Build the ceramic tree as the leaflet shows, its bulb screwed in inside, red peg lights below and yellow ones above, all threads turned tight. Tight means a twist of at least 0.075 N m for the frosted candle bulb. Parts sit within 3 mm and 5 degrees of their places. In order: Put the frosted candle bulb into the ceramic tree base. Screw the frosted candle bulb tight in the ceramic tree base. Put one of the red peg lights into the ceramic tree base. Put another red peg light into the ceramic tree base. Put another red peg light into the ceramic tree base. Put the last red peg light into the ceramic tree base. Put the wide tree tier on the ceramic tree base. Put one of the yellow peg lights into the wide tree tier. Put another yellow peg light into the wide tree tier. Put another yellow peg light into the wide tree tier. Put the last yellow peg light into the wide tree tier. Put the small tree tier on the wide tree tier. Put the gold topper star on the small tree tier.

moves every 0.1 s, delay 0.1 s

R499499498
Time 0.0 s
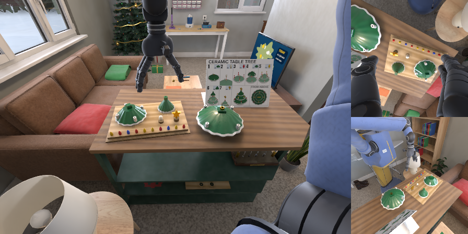C541 R482572387500600500408500462152t500408677i515590678m485590678e586466354

R499497498
R499493499e501496501
R499487499e501490502
R499482498e501485502
R500478498e501482501
R500473498e501479500
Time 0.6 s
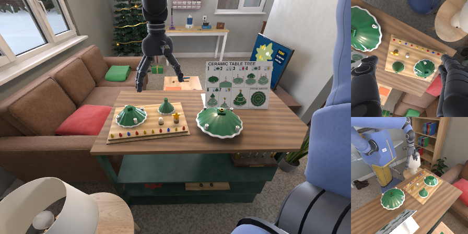C541 R482571387500600500408500462152t500408677i515590678m485590678e586466354

R499472499e501479500
R499475499e500480501
R499478498e500481502
R500478498e501481502
R500478498e501481502
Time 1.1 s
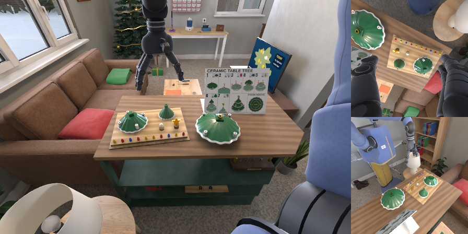C541 R482570387500600500408500462152t500408677i515590678m485590678e586465353

R499477498e501480501
R499479498e500482502
R499479499e500482502
R499478499e501481502
R499477498e501480501
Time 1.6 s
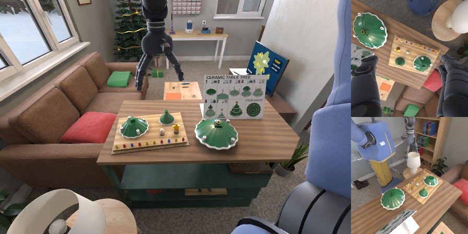C541 R482570387500600500408500462152t500408677i515590678m485590678e586465354

R500478498e501481502
R500478498e501481502
R499476498e501480501
R499477498e500481501
R499480498e500483502
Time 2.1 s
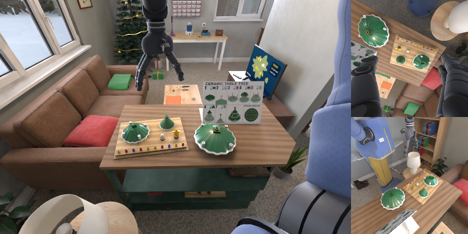C541 R482570387500600500408500462152t500408677i515590678m485590678e586464353

R499480499e501483502
R499482499e501484503
R500487498e501486504
R500493498
hold
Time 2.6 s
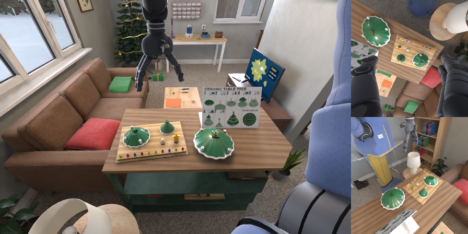C541 R482571387500600500408500462152t500408677i515590678m485590678e586466354

hold
hold
hold
hold
B500500494
R499498498 B500500480
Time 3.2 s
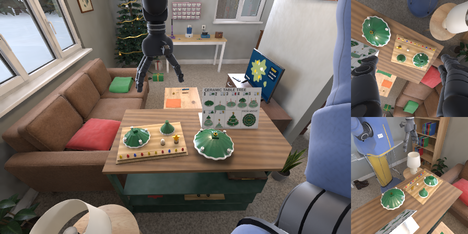C541 R482572387500600500408500462152t500408677i515590678m485590678e586466354

B500500464
B500500449
B500500441
B500500440
B500500446
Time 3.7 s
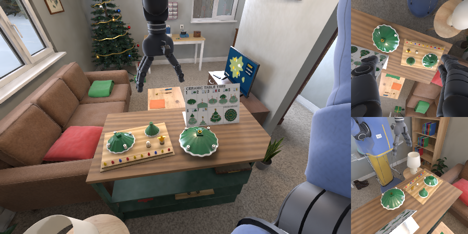C541 R483571387500600500408500462152t500408677i515590678m485590678e587466353

B500500459
B500500476
hold
hold
hold
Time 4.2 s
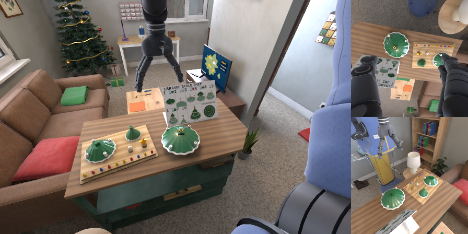C541 R482571387499600500408500462152t500408677i515590678m485590678e586466354

hold
hold
hold
hold
hold
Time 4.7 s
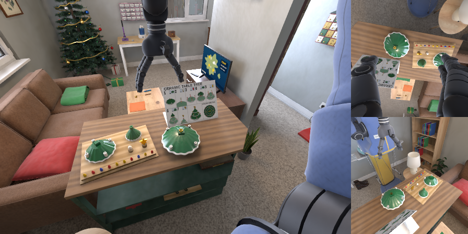C541 R482571387500600500408500462152t500408677i515590678m485590678e586466354

hold
hold
hold
hold
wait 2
R493506499500496500500t500508500i500492500m500492500
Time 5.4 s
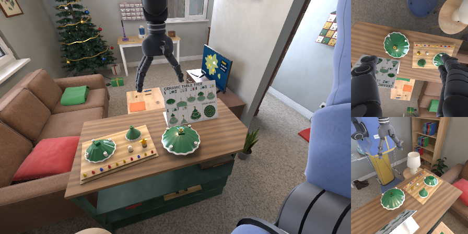C541 R482571387500600500408500462152t500408677i515590678m485590678e586466354

R487515500500492500500t500512500i500488500m500488500
R480525501500488500500t500511500i500489500m500489500
R476531502500484500500t500509499i500490499m500490499e476511516
R473535502501482500500t500507500i500489500m500489500e472512517
R471537501501481501500t500506500i500489500m500489500e471514518
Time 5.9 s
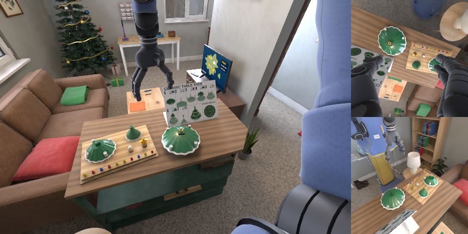C541 R473583388500600500418500443130t500422677i515575678m485575678e578469359

R471538502500481501500t500506500i500488500m500488500e470517519
R472539502500481501500t500507500i500489500m500489500e469518518
R471541502501481501500t500507500i500489500m500489500
R471542502501481501500t500508500i500488500m500488500
R471543503501480501500t500508500i500488500m500488500e466522516
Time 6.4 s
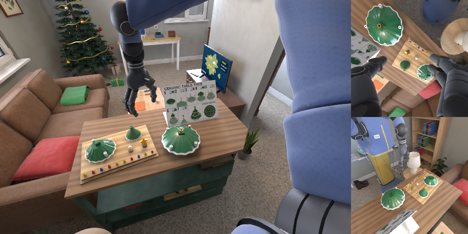C541 R458606390500600500443500418104t500432677i515558678m485558678e560476368

R472543503501481501500t500509500i500488498m500488498e465522514
R472544502501481501500t500509500i500488492m500488492e466527516
R472545502500481501500t500510500i500488486m500488486e471541522
R473547503500482501500t500509499i500488484m500488484e472543521
R474549503501482501500t500509498i500490489m500490489
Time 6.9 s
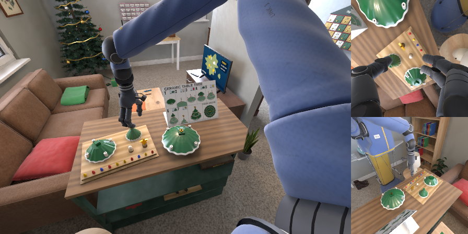C541 R443630392501600499475499403070t500446677i515538668m485538668e541490377

R474548502501483501500t500512490i500490495m500490495e471541514
R475549501501484501500t500512486i500492499m500492499e475549516
R479549501501486501500t500512484
R481550502501487501500t500510490
R486548501501490501500t500508495e482547510
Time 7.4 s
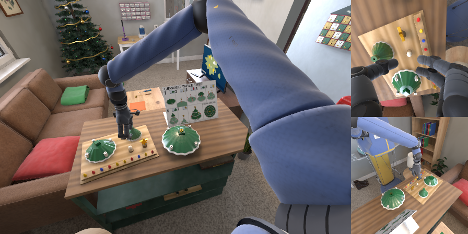C541 R430658394500600499505499400040t500464661i515526661m485526661e525512384

R490543500501493501500t500507499e490547510
R496532499t500499503
R499521499t500499501i500496498m500496498
R500509499t500503500i500500499m500500499
Ri500501500m500501500
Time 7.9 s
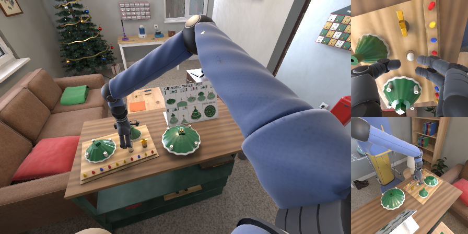C541 R427676394500600499513499401033t500468660i515524660m485524660e519530387

R499499499t500504499
hold
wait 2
R500498498
R500497498
hold
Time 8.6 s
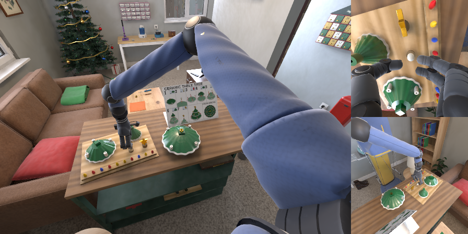C541 R427676394500600500513500401030t500473659i515526660m485526660e519530387

hold
hold
R499508498
R498517497
R498521497
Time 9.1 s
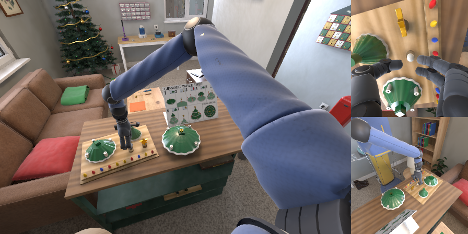C541 R426678394500600500513500401030t500473659i515526660m485526660e519531388

R499519498
R500517498
R500515498
R500510499
R500506499
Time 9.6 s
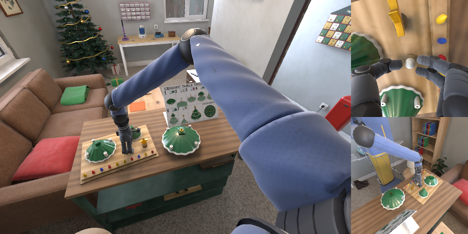C541 R426688393500600500513500401030t500473659i515526660m485526660e516539388

R499503499e495502499
Re496501499
hold
hold
Rt500504500i500496500m500496500
R500499498t500505500i500495500m500495500
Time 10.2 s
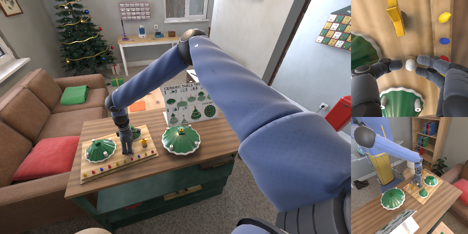C541 R426690394500600500513500401030t500473659i515526660m485526660e515540388

Ri500495500m500495500
Rt500503500i500495500m500495500
Rt500503500i500495500m500495500
Ri500495500m500495500
Rt500503500i500495500m500495500
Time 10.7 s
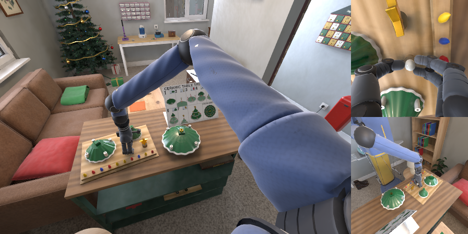C541 R426690393500600500513500401018t500478659i515519660m485519660e515540388

Rt500504500i500495500m500495500
Rt500499500i500499500m500495500
Rt500501498i500499499m500499499
Rt500503497i500498498m500498498
Rt500506497i500497498
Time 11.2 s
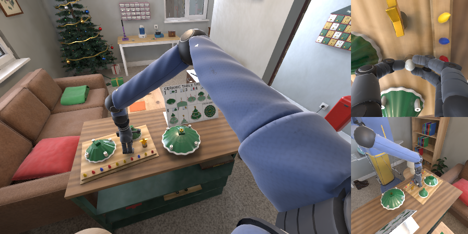C541 R426690393500600500513500401013t500479659i515515661m485514661e515540388

Rt500504499
Rt500504499i500497499m500497499
R500498499i500496499
R500495499
R500492499
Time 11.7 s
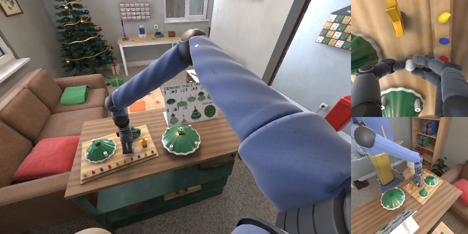C541 R426690393500600500513500401011t500481658i515515660m485515660e516540388

R499489499t500504498
R499487499i500496498
R499485499
R500485499m500496498
R500490499
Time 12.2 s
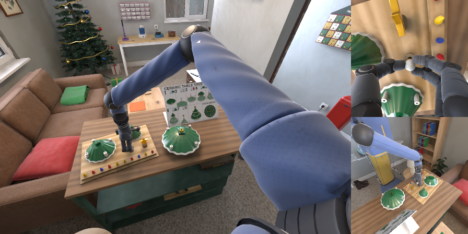C541 R426685394499600500513500401011t500481658i515515660m485514660e517536388

hold
hold
R502489499500497499500t500505498
R507479500500493500500
R517470502500485500500i500495498
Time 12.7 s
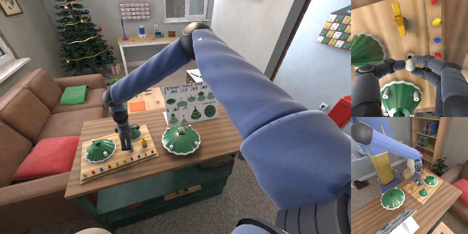C541 R427681393500600500515500401011t500481658i515515660m485514660e518534387

R528468504500478500500e532482503
R534468505500472500500e538482503
R539473506499468500500e542487503
R539476506499467499500e541490502
R539479506500467499500
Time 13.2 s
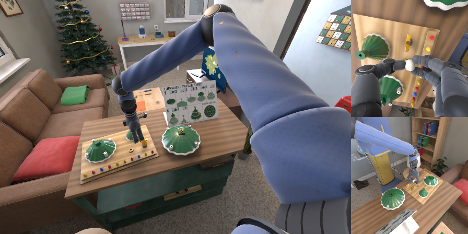C541 R442666397499600500555501416011t500481658i515515660m485514660e535523389

R537480506500467500500e538489498
R539481506500467499500e543496499
R540482506499467499500e541494497
R539484506499467499500e541498497
R539485506500467499500e541500496
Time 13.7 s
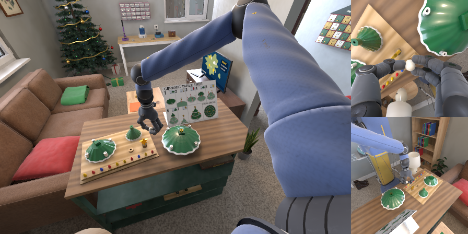C541 R463656400499600500593501464011t500481658i515515660m485514660e558516387

R539487506500467500500e539497494
R538487506500467500500e540503494
R538488505500467499500e540503493
R538490506500468499500e535501492
R538490506500468499500e538507492
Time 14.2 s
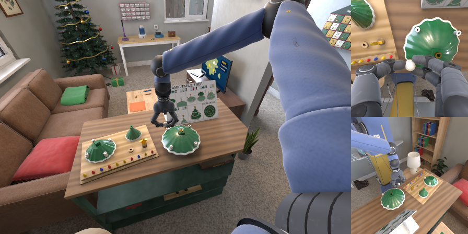C541 R484649404499600500597501525011t500481658i515515660m485514660e581516384

R537493505499468499500e537510492
R534496505499471500500e530505491
R526499505500477500500
R519503503500483499500
R510508500500491499500
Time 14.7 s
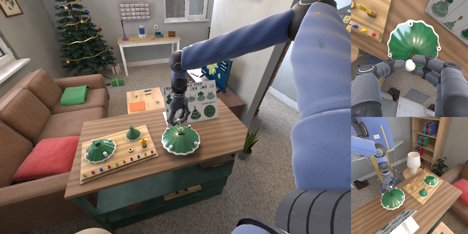C541 R503647408499600500570501572011t500481658i515515660m485514660e598517379

R503511499
R500507499501499500500
R500501499
hold
hold
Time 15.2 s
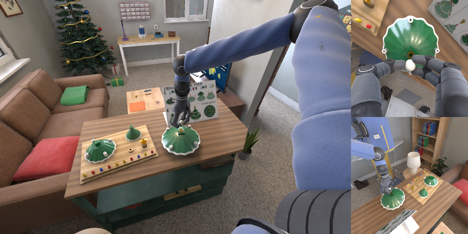C541 R506651409500600500563500578011t500481658i515515660m485514660e600519378

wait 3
R499499498
hold
R499498498
hold
hold
R499508500
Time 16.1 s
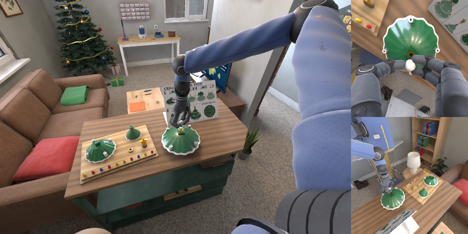C541 R506651409500600500563500578011t500481658i515515660m485514660e600519379

R499517502
R500519502
R500515501500500500500
R499509500
R499504498e502511502
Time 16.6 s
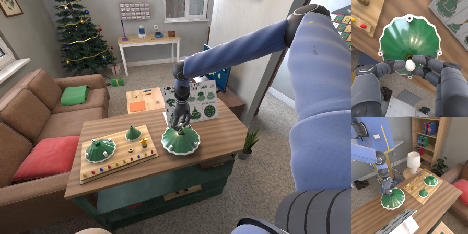C541 R506658410500600500563500578011t500481658i515515660m485514660e598523380

R499502498e504515502
R500502498e504516502
R500501499
hold
hold
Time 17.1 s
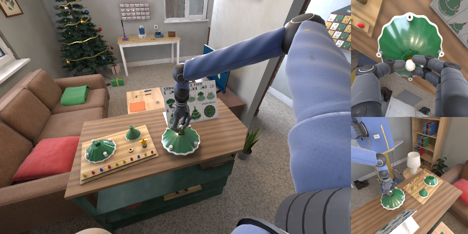C541 R505661410500600500563500578011t500481659i515514660m485514660e599529381

R499499499500520500500i500495497m500495498
R499499500500541500500i500494497
R499499500500549500500e502511501
R499499500500548499500t500506497
R499499500500549499500
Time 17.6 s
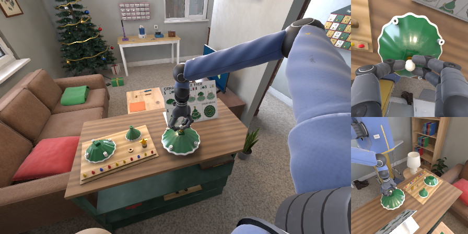C541 R505661410500600500592500540010t500481659i515514660m485514660e601532381

R499499500501550500500e504511500
R499499500501549500500
R499499500500548500500
R499499500500549500500e501510501
R500499500500549499500
